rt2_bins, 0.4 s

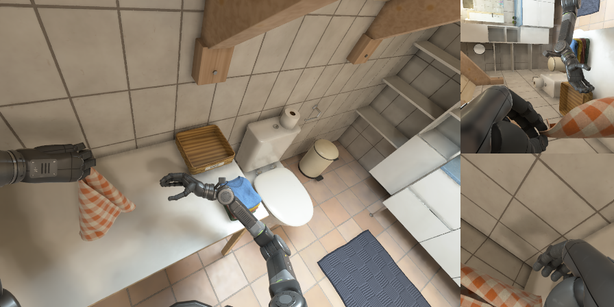R 557 -90 220, -3 100 0, 100 3 0, 60, tips 15 9 124, 21 84 126, 4 84 125, -13 84 122, -28 87 109. L 566 129 481, 64 -30 -71, 42 91 0, 0, tips 15 -42 123, 21 -56 125, 4 -54 125, -13 -51 122, -27 -52 109. Base. Camera 167 70 994, 45 -47 -76, -48 -84 23

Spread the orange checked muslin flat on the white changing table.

0 126 127 128 128 128 132 99 128 129 128 128 128 128 128 128 128 128 128 128 128 127 128 124 127 128 122 138 123 254 128 128 128 128 128 128 128 128 128 128 128 128 128 128 128 128 128 128
